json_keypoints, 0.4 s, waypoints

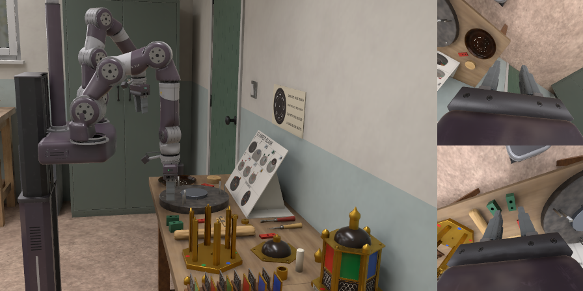R 330 -239 933, 2 0 -100, 11 99 0, 35. L 265 363 1155, 9 6 -99, -47 88 1, 42. Base. Camera 140 -1811 1470, 22 95 -22, 98 -22 3
{"right": {"points": [327.9, -238.8, 1053.2, 326.8, -266.4, 933.2, 332.9, -211.9, 933.2]}, "left": {"points": [254.2, 356.2, 1274.8, 250.0, 390.2, 1155.7, 279.4, 335.5, 1155.2]}, "base": [0.0, 0.0, 0.000]}

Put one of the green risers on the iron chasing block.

{"right": {"points": [335.2, -238.4, 1051.2, 333.1, -265.7, 931.2, 339.2, -211.2, 931.2]}, "left": {"points": [263.2, 356.4, 1272.9, 258.2, 390.4, 1153.8, 287.7, 335.7, 1153.1]}, "base": [1.0, 0.2, 0.000]}
